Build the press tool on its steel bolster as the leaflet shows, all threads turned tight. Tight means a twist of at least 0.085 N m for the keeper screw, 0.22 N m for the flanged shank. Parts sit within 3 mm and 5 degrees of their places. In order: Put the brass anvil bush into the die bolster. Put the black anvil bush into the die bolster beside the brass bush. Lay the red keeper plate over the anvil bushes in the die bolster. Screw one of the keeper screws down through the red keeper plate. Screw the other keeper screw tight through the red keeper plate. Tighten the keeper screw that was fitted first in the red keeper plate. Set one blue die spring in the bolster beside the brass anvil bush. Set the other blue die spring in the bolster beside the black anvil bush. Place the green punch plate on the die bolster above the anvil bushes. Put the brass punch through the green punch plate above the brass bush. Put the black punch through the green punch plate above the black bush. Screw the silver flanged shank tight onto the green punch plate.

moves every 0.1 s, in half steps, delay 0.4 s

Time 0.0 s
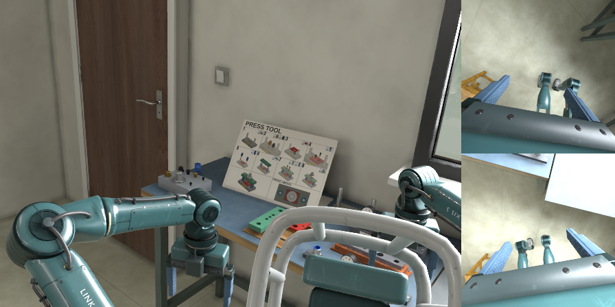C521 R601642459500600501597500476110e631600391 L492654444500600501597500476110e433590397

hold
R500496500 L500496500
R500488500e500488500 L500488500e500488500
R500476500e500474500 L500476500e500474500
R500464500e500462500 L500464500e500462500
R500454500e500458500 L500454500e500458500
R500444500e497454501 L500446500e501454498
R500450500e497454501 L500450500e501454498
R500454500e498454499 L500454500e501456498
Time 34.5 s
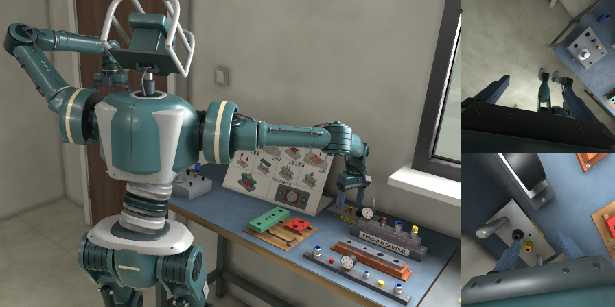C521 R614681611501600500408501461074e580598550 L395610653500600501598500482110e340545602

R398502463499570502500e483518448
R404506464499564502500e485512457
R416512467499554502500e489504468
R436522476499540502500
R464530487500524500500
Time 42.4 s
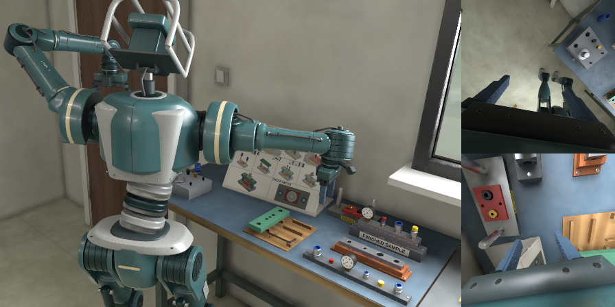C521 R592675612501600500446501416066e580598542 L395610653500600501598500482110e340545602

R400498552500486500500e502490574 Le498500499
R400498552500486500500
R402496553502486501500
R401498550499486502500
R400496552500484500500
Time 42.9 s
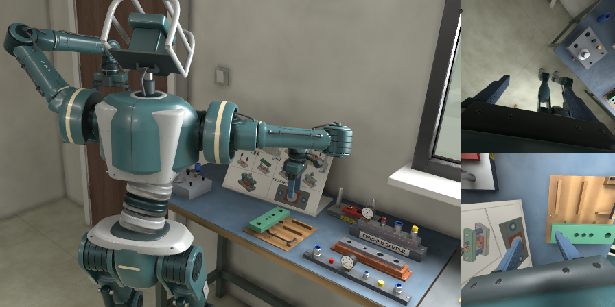C521 R564675622500600500457500410066e580598551 L395610653500600501598500482110e340545602

R400498552500484500500e470490596
R400498552502486501500
R402496553501488503500
R401496550499486502500
R401496550500486500500
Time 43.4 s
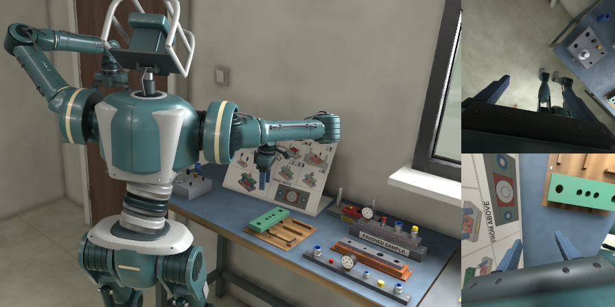C521 R538674636501600500470500405066e577597574 L395610653500600501598500482110e340545602

R400498552502488501500
R402498553502488501500e428502581
R402498553500488500500e424500577
R402496553500488500500e418502570
R409504548502490501500
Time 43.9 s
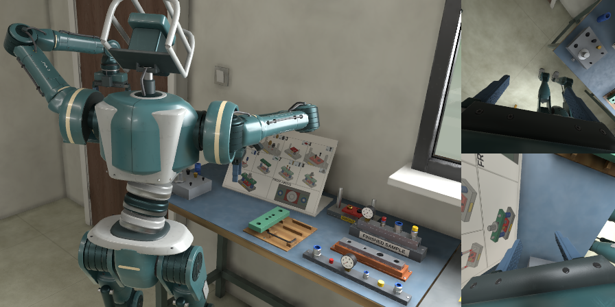C521 R511673650500600500482500402066e565596599 L395610653500600501598500482110e340545602

R420510542502492501500
R442520528502494501500
R468530516
R490528506
R499516502
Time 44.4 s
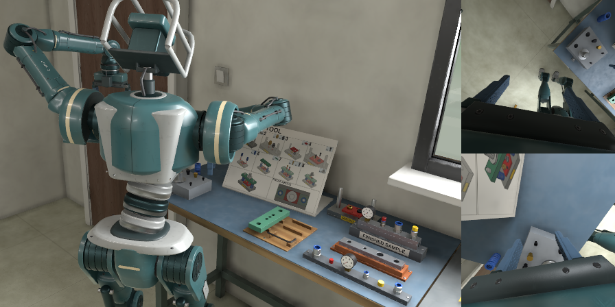C521 R486673663500600500492500400066e545597618 L395610653500600501598500482110e340545602

hold
hold
hold
hold
hold
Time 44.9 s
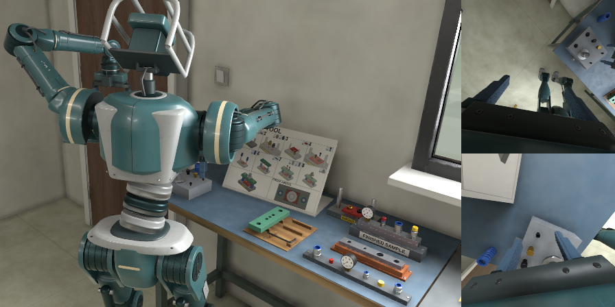C521 R480679666500600500493500400066e537601623 L395610653500600501598500482110e340545602

hold
R500508500500498500460
R502518501500498500460
R503520499500500500460
R501516498500500500468
R500512500
R500510500
hold
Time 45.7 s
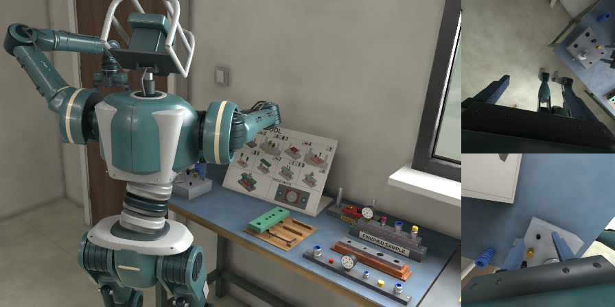C521 R481681667500600500494500400050e537602623 L395610653500600501598500482110e339545602

hold
hold
R499500502500500500478
hold
hold
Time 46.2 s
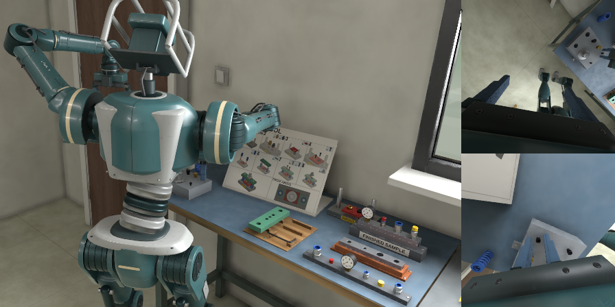C521 R481683666500600500494500400022e536604623 L395610653500600501598500482110e339545602

hold
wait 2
R501488498
R501466498
R518454491500498500500
R550458475498494499500
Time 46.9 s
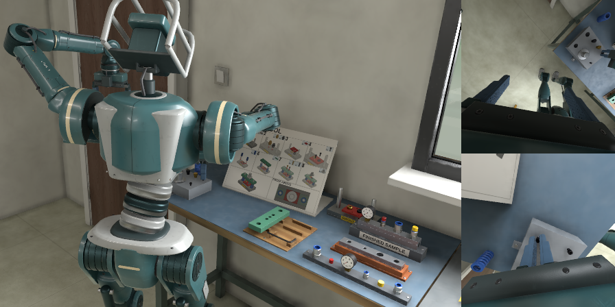C521 R481683667500600500494500400008e536604623 L395610653500600501598500482110e339545602

R576474461498490499500
R591488452499488502500
R595498450500488500500e581486437
R596502448498488499500e576488432
R595502450498486499500e565490429
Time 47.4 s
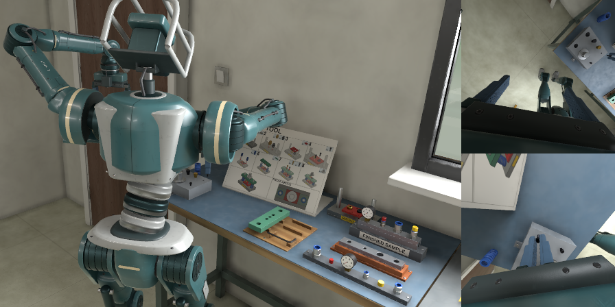C521 R487675663500600500497500400008e542600620 L395610653500600501598500482110e339545602

R596502451498486499500
R596500451500484500500
R597500449500484500500
R595502450500484500500
R595502450498484499500
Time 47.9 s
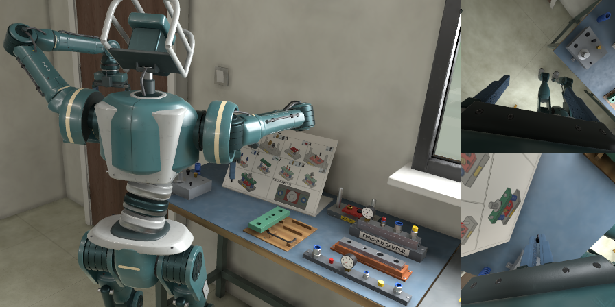C521 R512674650500600500509500400008e562596603 L395610653500600501598500482110e339545602

R595502450498484499500
R596502451500484500500
R596502451500484500500
R596502451500484500500
R595502450498484499500
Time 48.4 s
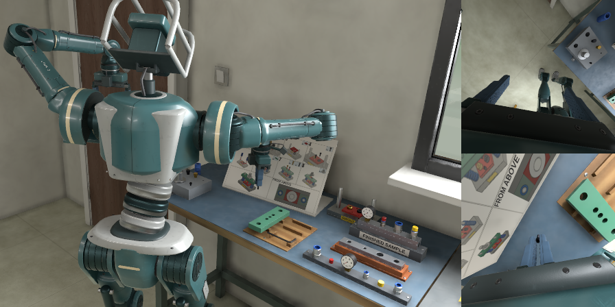C521 R537675637500600500524500403008e576596579 L395610653500600501598500482110e339545602

R595502450498484499500
R596500451500482500500
R596500452500482500500
R598500458500484500500
R602502467500486500500
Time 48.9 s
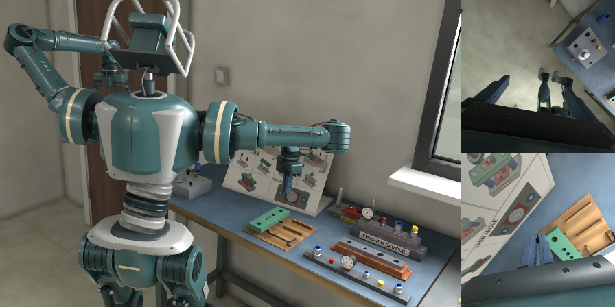C521 R563675623500600500537500407008e580598556 L395610653500600501598500482110e339545602

R605500479500486500500
R607500493501484498500
R607500508501486498500
R605500517501486498500
R596506521499488497500e506496563
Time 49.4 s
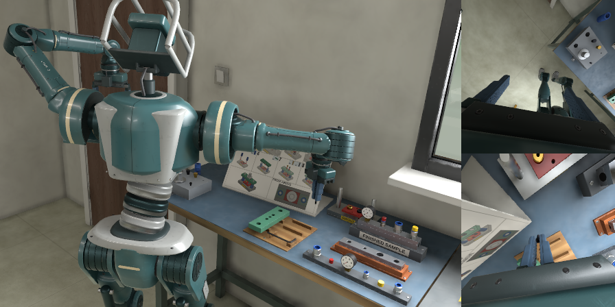C521 R589675612499600500550500413008e580598541 L395610653500600501598500482110e339545602

R582514519499490497500e503496568
R557524516501494498500e502500556
R530532507501496498500
R510528502
hold
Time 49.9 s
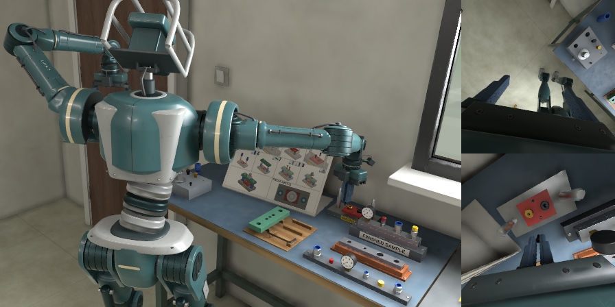C521 R616676614500600500560500420008e580598551 L395610653500600501598500482110e339545602

hold
hold
hold
hold
hold
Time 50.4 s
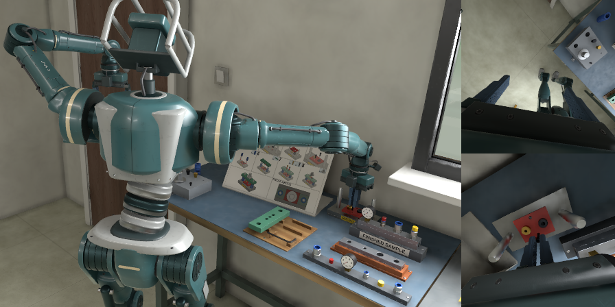C521 R621682616500600500562500422008e580599559 L395610653500600501598500482110e339545602

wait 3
R502504501
R502508501
R502510501
R500510500
R500510500
R500510500
hold
hold
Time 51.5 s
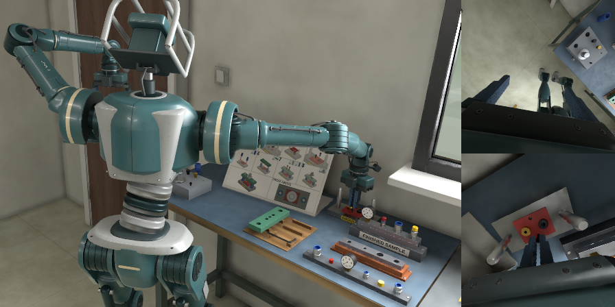C521 R622683616500600500562500422008e580599560 L395610653500600501598500482110e340545602

hold
R500506500
R500512500
R498512499
R498510499
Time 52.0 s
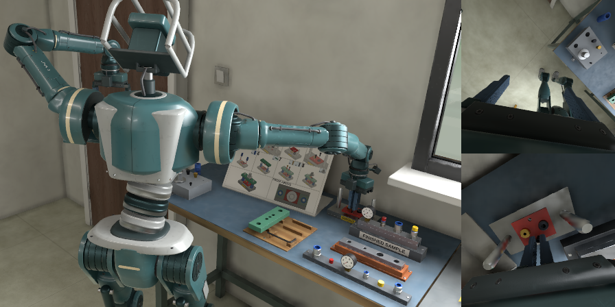C521 R622685616500600500562500422008e580600561 L395610653500600501598500482110e339545602

hold
R499504502499508502500
R499504502499548502500
R500504500500592500500
R500504500500616500500
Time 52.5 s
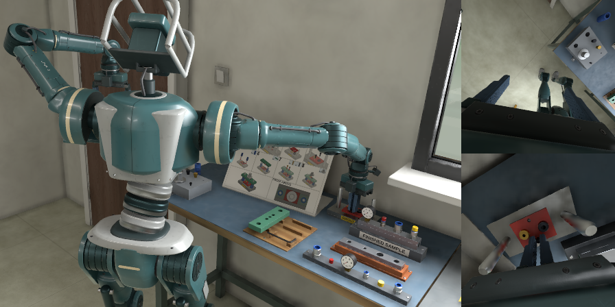C521 R622687616501600500562500422008e580601562 L395610653500600501598500482110e340545602

R500504500500622500500
R500504500500624500500e501498503
R500504500500624500500
R500504500498622499500
R500504500498622499500
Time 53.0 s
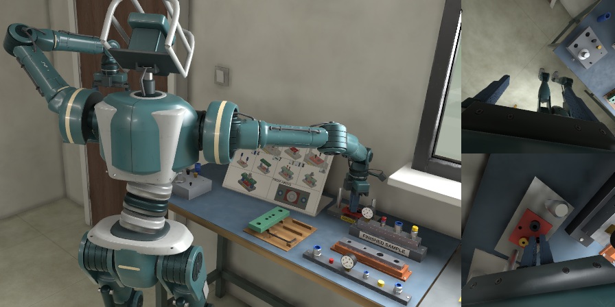C521 R622687616500600500502500400008e580601562 L395610653500600501598500482110e339545602

R500504500499624497500e501492503
R500504500501624498500
R500504500500622500500
R500504500500622500500
R500504500498624499500
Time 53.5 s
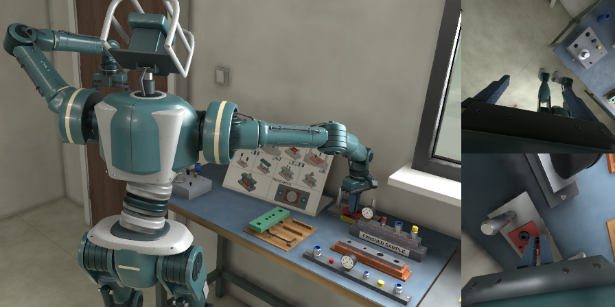C521 R621687615500600500412500453008e580600562 L395610653500600501598500482110e339545602

R500504500498624499500
R500504500499622497500
R500504500499622497500
R500504500498622499500
R500504500500624500500
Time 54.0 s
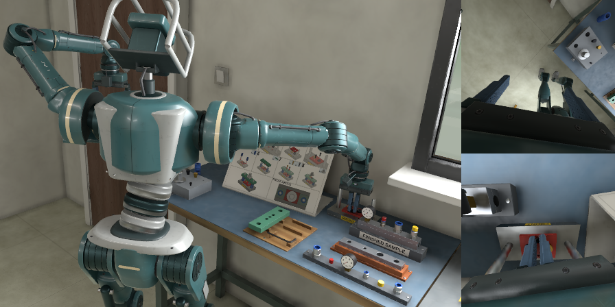C521 R621687615499600500418500558008e580600562 L395610653500600501598500482110e339545602

R500504500498624499500
R500504500498622499500
R500504500498622499500
R500504500500622500500
R500504500500624500500
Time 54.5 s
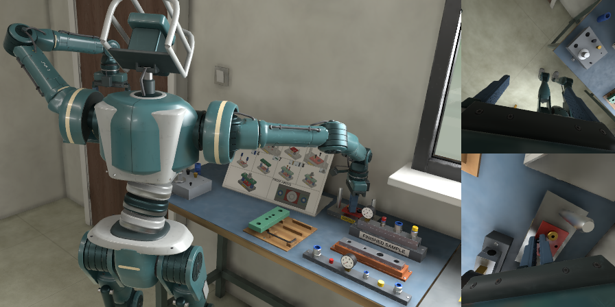C521 R621687616500600500514500599008e580600562 L395610653500600501598500482110e339545602

R500504500500624500500
R500504500498622499500
R500504500498614499500
R500504500500574500500
R498504499500530500500
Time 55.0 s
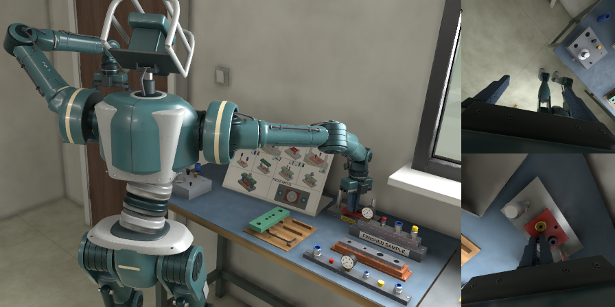C521 R621687616500600500595500532008e580600562 L395610653500600501598500482110e340545602

hold
hold
R498504499499500502510
R498504499499500502505
hold
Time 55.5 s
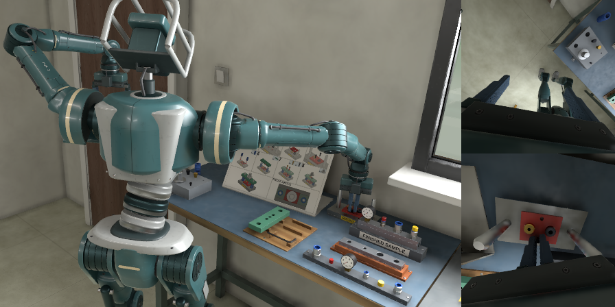C521 R621687616500600500595500468008e580600562 L395610653500600501598500482110e340545602

hold
R500498500500496500500
R500492500500476500500
R500488500500448500500
R500492500502416501500
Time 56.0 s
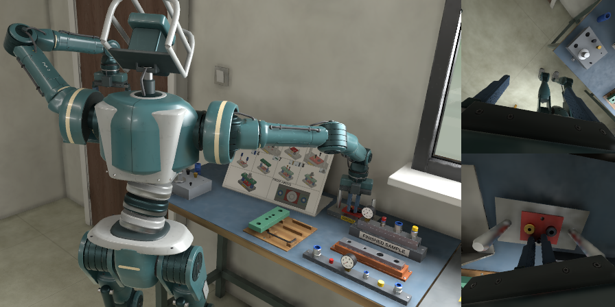C521 R621687616500600500595500468013e580600563 L395610653500600501598500482110e339545602

R500496500502392501500
R500500500500380500500
R500500500500378500500e501494503
R500500500500376500500
R500500500500376500500
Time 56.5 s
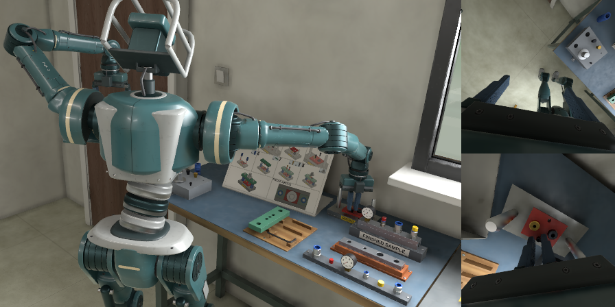C521 R621686616500600500599500512013e580600562 L395610653500600501598500482110e339545602

R499502497500378500500
R500500500501378503500
R500500500499376502500
R500500500500376500500
R498500499502376501500
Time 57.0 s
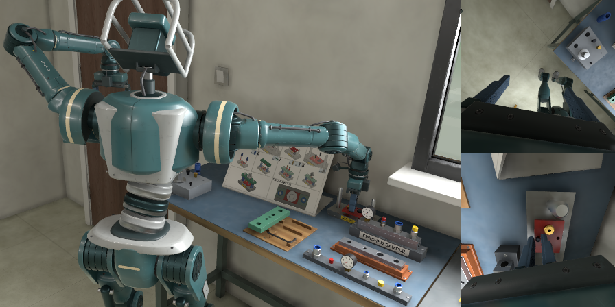C521 R621686616500600500533500594013e580600561 L395610653500600501598500482110e339545602

R499500497502378501500
R500500500502378501500
R500500500500376500500e500494500
R500500500500376500500
R500500500500376500500
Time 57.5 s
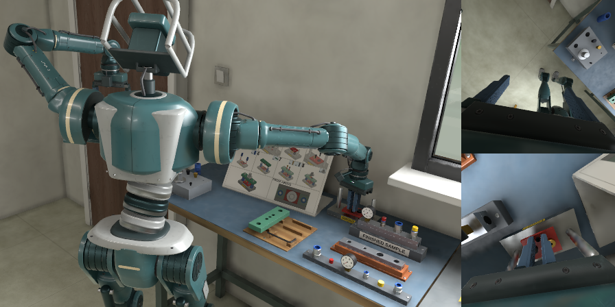C521 R621686616500600500430500572013e580601561 L395610653500600501598500482110e339545602

R499500497499378502500
R498500499501378503500
R498500499501376503500
R501500498500376500500
R501500498500378500500
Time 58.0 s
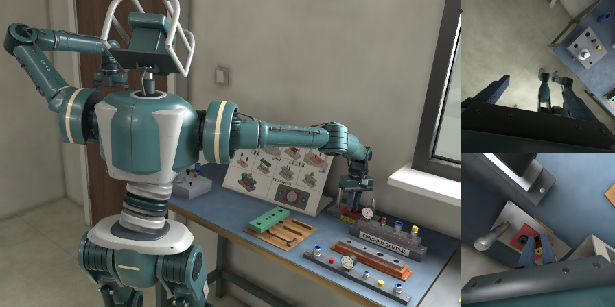C521 R621686615500600500405500469013e580601560 L395610653500600501598500482110e339545602

R499500497500378500500
R499500497502376501500e503496499
R500502500499380502500
R501504503500400500500
R500508500500426500500
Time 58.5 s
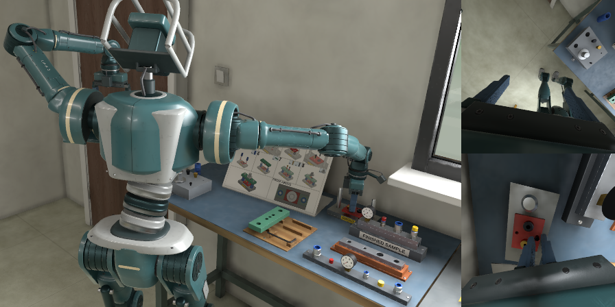C521 R621686615500600500485500401013e580601560 L395610653500600501598500482110e339545602

R502506501500460500500
R505502504
R503500504500498500500
hold
hold
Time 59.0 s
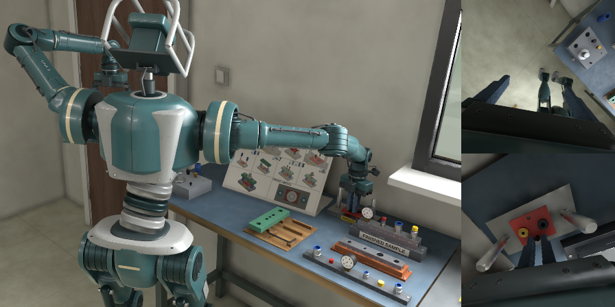C521 R621687615500600500566500425013e580601560 L395610653500600501598500482110e339545602

hold
R499500502500500500495
hold
R500500500500500500497
hold
R500500500500528500497
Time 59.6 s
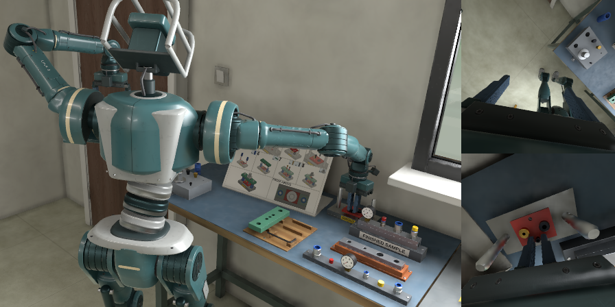C521 R621687615500600500568500427013e580602561 L395610653500600501598500482110e339545602

R500500500500574500500
R500500500500610500500
R500500500500622500500
R500500500500624500500
R500500500498624499500e500494504
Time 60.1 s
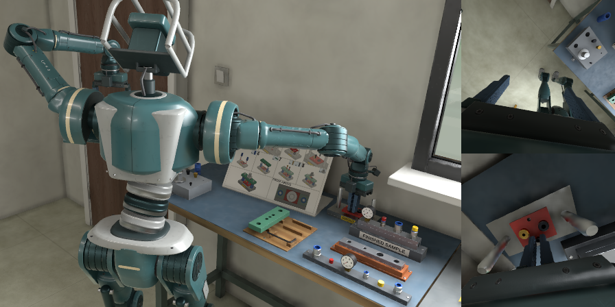C521 R621687616500600500557500418009e580602561 L395610653500600501598500482110e339545602

R500500500498624499500
R500500500498622499500
R500500500500622500500
R500500500500624500500
R500500500499624497500
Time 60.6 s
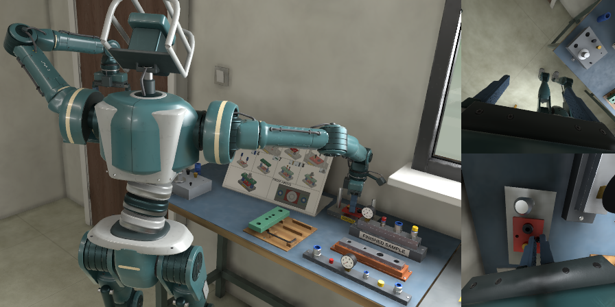C521 R621687616500600500453500412009e580602561 L395610653500600501598500482110e339545602

R500500500498624499500
R500500500500624500500e501492503
R500500500500624500500
R500500500498624499500
R500500500498624499500
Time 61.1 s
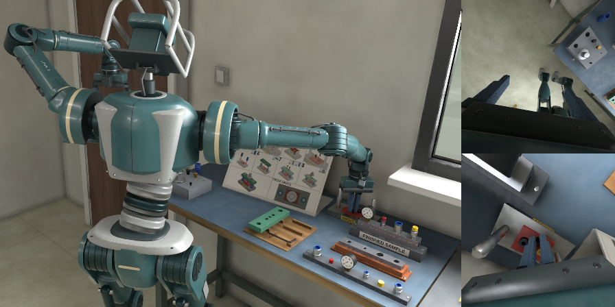C521 R621687616500600500400500503009e580601561 L395610653500600501598500482110e339545602

R500500500499624497500
R500500500499622497500
R500500500500622500500
R500500500500624500500
R500500500500624500500e502494505
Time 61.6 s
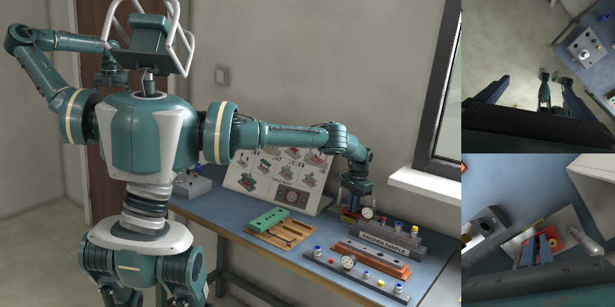C521 R621687616500600500459500591009e580601562 L395610653500600501598500482110e340546602

R500500500498624499500
R500500500498624499500
R500500500498624499500
R500500500500624500500
R500500500500624500500
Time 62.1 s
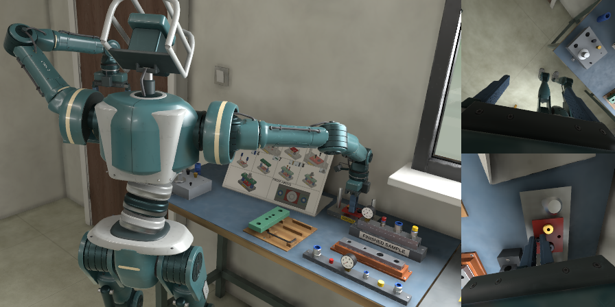C521 R621687616500600500563500577009e580600562 L395610653500600501598500482110e340546602

R500500500501596498500
R500500500498548499500
R500500500500514500500
hold
hold
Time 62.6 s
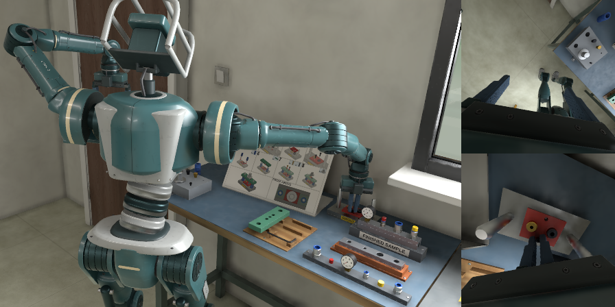C521 R621687616500600500598500478009e580600562 L395610653500600501598500482110e340545602

R500500500500500500504
hold
hold
hold
R500496500500486500500
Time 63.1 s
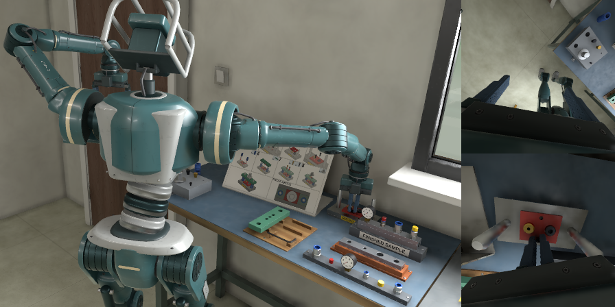C521 R621687616500600500594500466009e580600562 L395610653500600501598500482110e339545602

R500492500500462500500
R500490500500432500500e503492499
R500494500500402500500
R499498502500384500500
R501502498499378502500
R501502498499378502500
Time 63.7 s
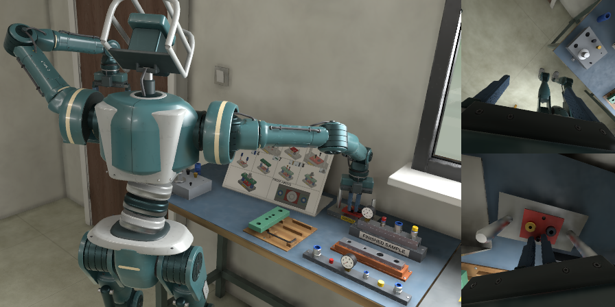C521 R621686615500600500599500484013e580600561 L395610653500600501598500482110e339545602

R500500500502378501500
R498500499502376501500
R500500500500376500500
R500500500500376500500e501498503
R500500500502376501500
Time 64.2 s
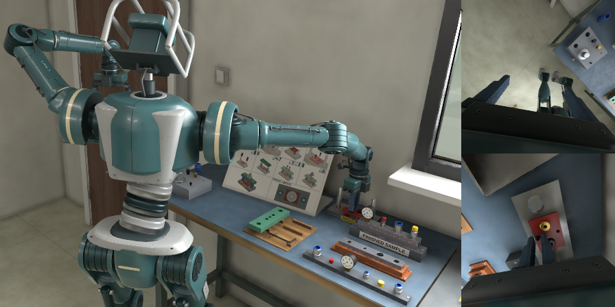C521 R621686615500600500563500577013e580600561 L395610653500600501598500482110e340546602

R500500500502376501500
R498500499500378500500
R498500499500378500500
R500500500500376500500
R500500500500376500500
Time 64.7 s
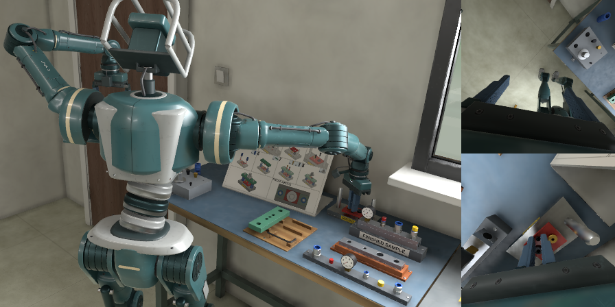C521 R621686615500600500458500591013e580600561 L395610653500600501598500482110e340545602

R500500500499376502500e499496502
R498500499501376503500
R500500500502376501500
R499502497500378500500
R500500500500378500500
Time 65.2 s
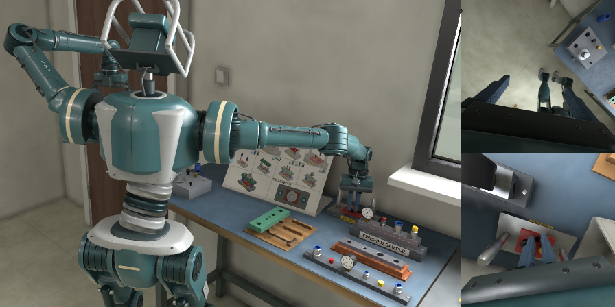C521 R621686615500600500400500503013e580601560 L395610653500600501598500482110e339545602

R498500499499376502500
R500500500501376503500
R500500500502376501500e502496501
R500500500500378500500
R500502500500390500500
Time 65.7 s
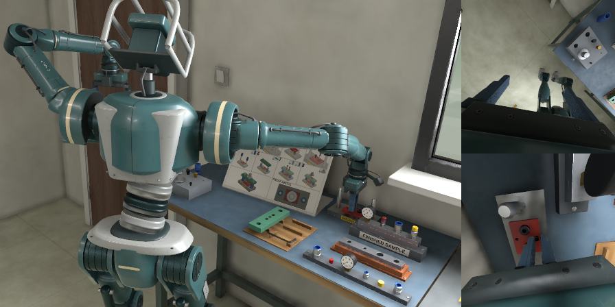C521 R621686615500600500453500412013e580601560 L395610653500600501598500482110e339546602

R500508500500412500500
R502508501500442500500
R503504504500474500500
R503502504
hold
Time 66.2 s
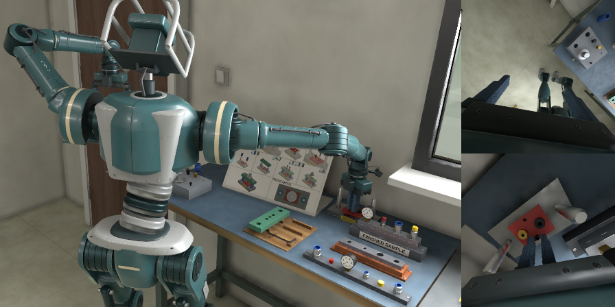C521 R621686615500600500554500416013e580601560 L395610653500600501598500482110e340546602

hold
hold
R500500500500500500495
hold
hold
R500500500500500500497
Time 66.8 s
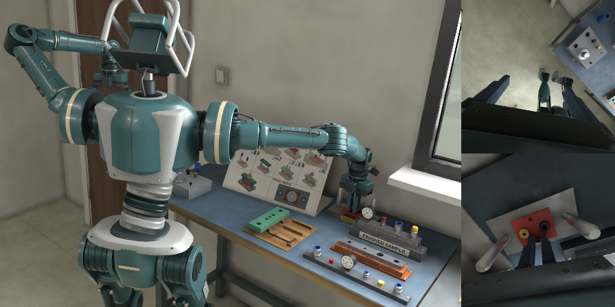C521 R621687616500600500568500426013e580602561 L395610653500600501598500482110e340546602

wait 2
R500500500500526500500
R500500500500574500500
R500500500500610500500
R500500500500622500500
R500500500500624500500e502496505
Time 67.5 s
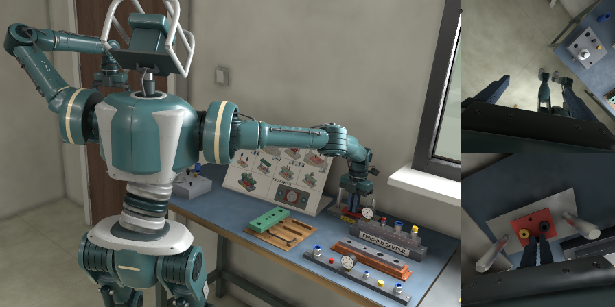C521 R621687616500600500568500426008e580602561 L395610653500600501598500482110e340546602

R500500500498624499500
R500500500498624499500
R500500500500624500500
R500500500501624498500
R500500500498622499500
